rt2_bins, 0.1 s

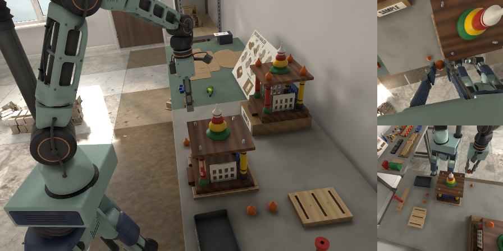R 343 341 250, 1 0 -100, 18 -98 1, 27. Base. Camera 471 -565 765, -13 82 -55, 99 9 -10

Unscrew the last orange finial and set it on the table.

0 120 146 127 127 128 112 216 128 128 128
